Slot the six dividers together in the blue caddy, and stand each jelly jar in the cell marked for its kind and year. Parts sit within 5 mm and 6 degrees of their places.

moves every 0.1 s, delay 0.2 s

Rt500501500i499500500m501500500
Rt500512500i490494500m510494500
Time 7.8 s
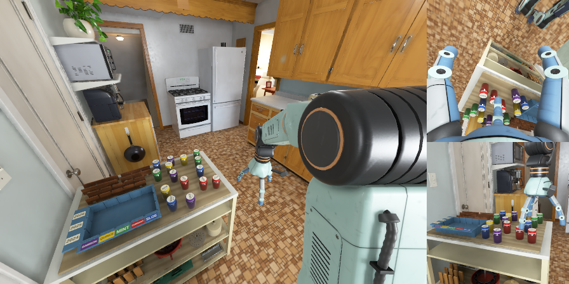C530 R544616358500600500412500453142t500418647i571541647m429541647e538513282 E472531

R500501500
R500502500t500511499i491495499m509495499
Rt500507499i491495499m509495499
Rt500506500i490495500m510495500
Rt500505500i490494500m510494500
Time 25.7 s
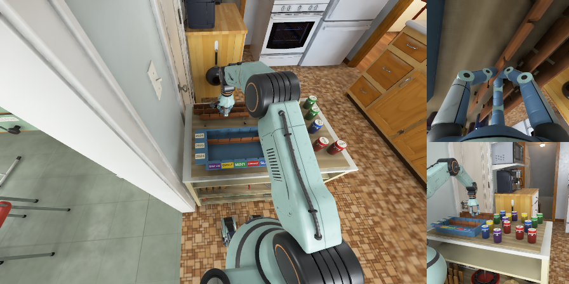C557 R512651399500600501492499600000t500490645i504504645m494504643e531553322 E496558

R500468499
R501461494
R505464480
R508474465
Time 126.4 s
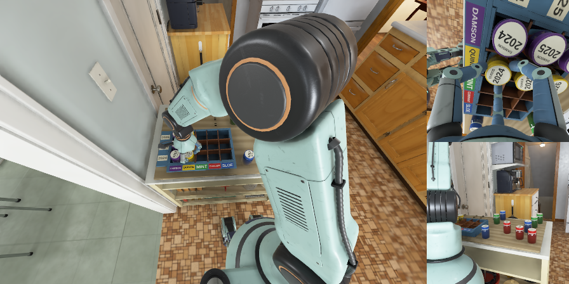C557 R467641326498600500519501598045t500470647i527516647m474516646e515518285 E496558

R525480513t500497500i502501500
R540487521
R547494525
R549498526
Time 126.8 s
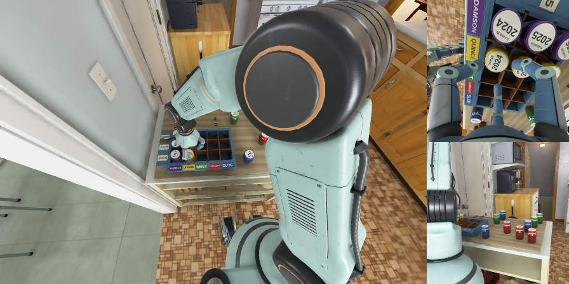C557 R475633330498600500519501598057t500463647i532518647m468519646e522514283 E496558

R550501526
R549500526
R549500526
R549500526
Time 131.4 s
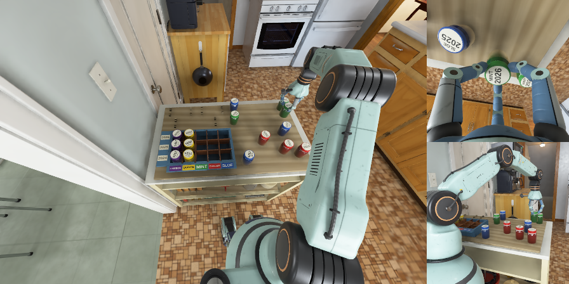C557 R598629397500600500519500598041t500471646i524515646m475514646e572546316 E496558

R451488484
R449497483
R449499484
R448499483
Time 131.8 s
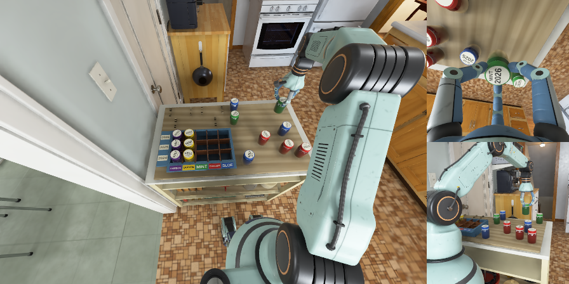C557 R579618390500600500519500598041t500471646i524515646m475514646e560530308 E496558

R449499483i475482486
R448499483
R449499484
R449500483
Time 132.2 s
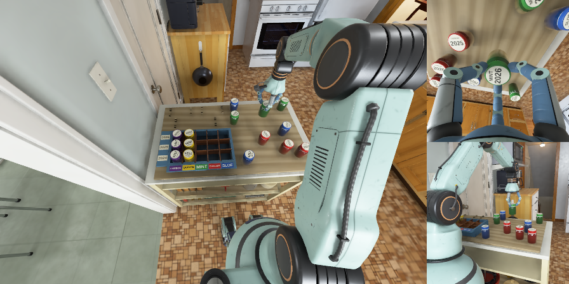C557 R559618384500600500519500598041t500471646i524515646m476514646e553524303 E496558

R450499483
R450499483
R449499484
R448500484
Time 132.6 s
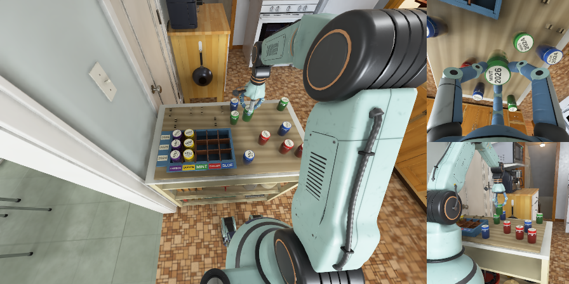C557 R537618376500600500519500598041t500471646i524514646m476514646e544519298 E496558

R449499484
R448499482
R448499482
R449500483
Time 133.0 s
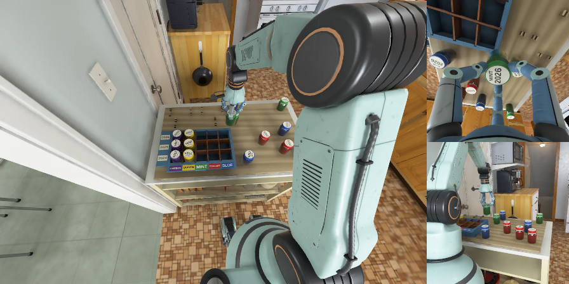C557 R511618368500600500519500598041t500471646i524514646m476514646e534517293 E496558

R449501484
R453506485
R460515487
R473519491
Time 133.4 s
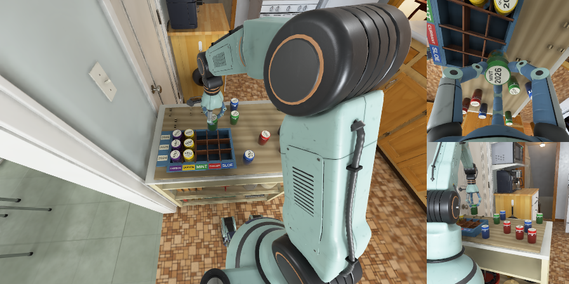C557 R489619360500600500519500598041t500471646i524514646m476514646e525519292 E496558

R488517496
R498512499
hold
hold
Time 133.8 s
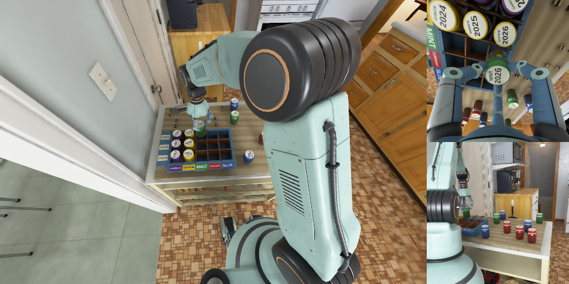C557 R480626357500600500519500598041t500471646i525514646m476514646e521522294 E496558

R500499500
hold
hold
R500502500
R501506500499500500500
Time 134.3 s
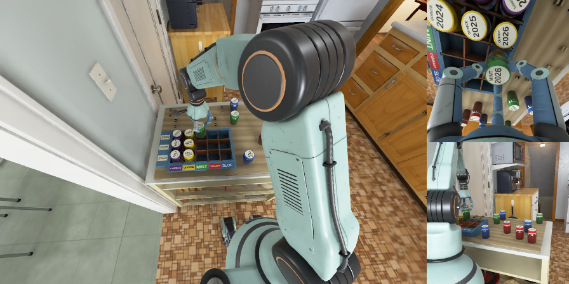C557 R480627357500600500519500598041t500471646i525514646m476514646e521522294 E496558

R501509500
R500512500
R500517499
R500520500
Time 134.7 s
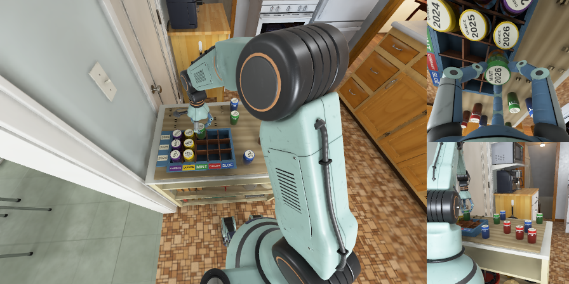C557 R480630357500600499519501598041t500471646i525514646m476514646e520523295 E496558

R500520500
R500516500
R500511500
R501506500
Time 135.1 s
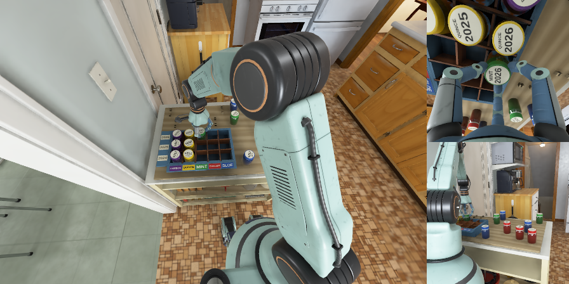C557 R480640357500600499519501598041t500471646i525514646m476514646e518527298 E496558

Rm525483486
hold
R500501500
hold
Rt500517493i480486490m519487490
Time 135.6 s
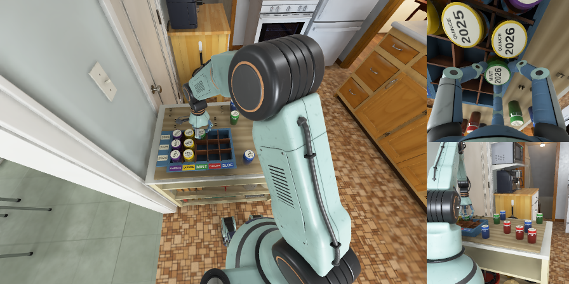C557 R480641357500600499519501598042t500470646i525514646m475514646e518527299 E496558

Rt500506498i493495497m507495497
R500500500t500499500i501500500m499500500
R500499500t500497500i503502500m497502500
R501497500t500495500i504502500m496502500
R503486501t500494500i506503500m494504500
R507476503t500496500m495503500
R523476511i503502500m497502500
R540484520501500500500
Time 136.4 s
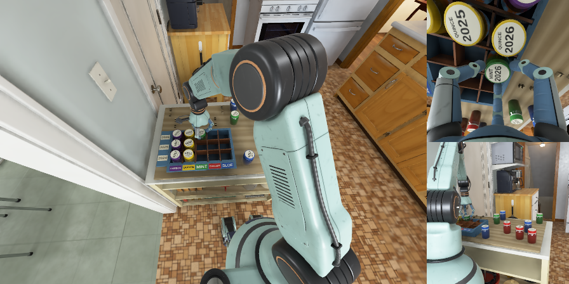C557 R481637357500600499519501598054t500464647i530517647m470517646e520525297 E496558

R548492525502500499500
R550497525503500499500
R550500525504500499500
R551500525504500498500
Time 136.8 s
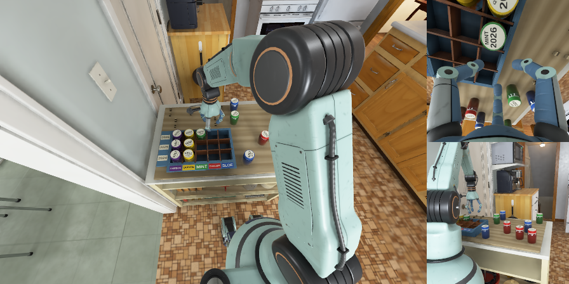C557 R495631365500600501519499598057t500463647i532518647m468518646e526523298 E496558

R551500525504500498500
R551500525504500498500
R550501524504500498500
R551500525504500498500
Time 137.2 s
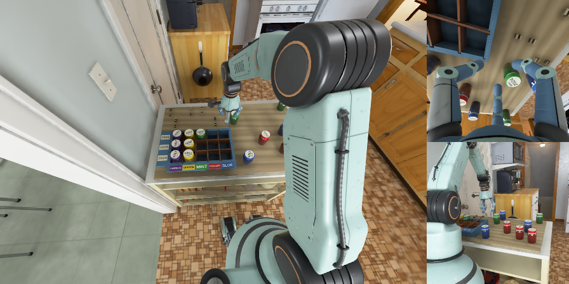C557 R520631377502600507518493598057t500463647i532518647m468518646e537524302 E496558

R550500525504500499500
R549500524504500499500
R550500524504500498500
R551500525504500498500
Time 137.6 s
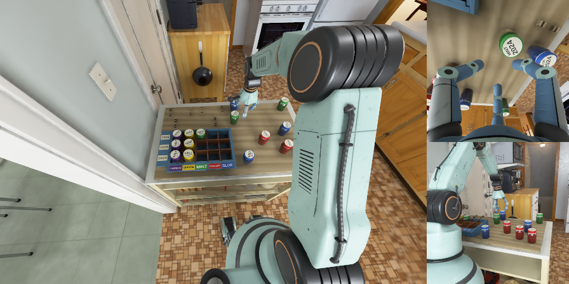C557 R542631388503599512518488598057t500463647i532518647m468518646e546527306 E496558

R550501525504500498500
R550500525504500498500
R551500525504500499500
R551500525504500499500
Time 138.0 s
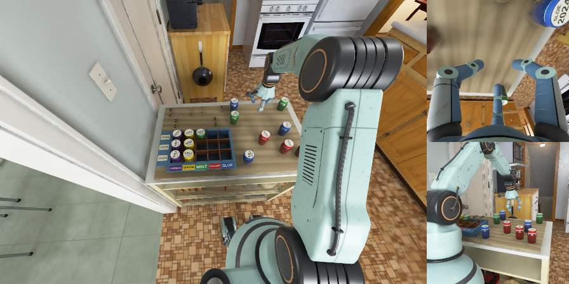C557 R564631400505598517518482597057t500463647i532518647m468518646e555533311 E496558

R550500524504501498500
R550501524504501498500
R547501524503500499500
R544500522502500499500
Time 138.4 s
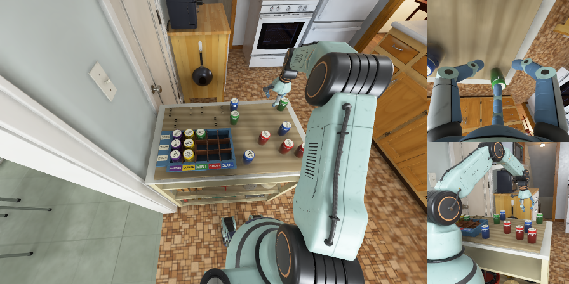C557 R586631411507597522518477596057t500463647i532518647m468518646e566544317 E496558

R535500517502500499500
R521500511
R510500505
hold
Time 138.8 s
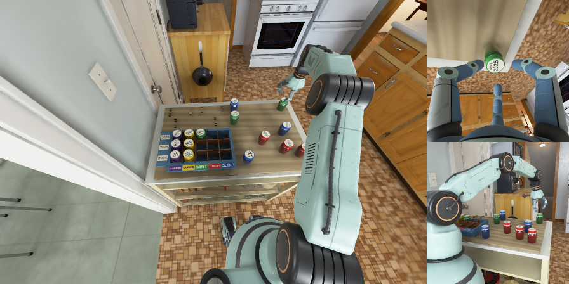C557 R603631419507597525518474595057t500463647i532518647m468518646e574558322 E496558

hold
hold
hold
hold
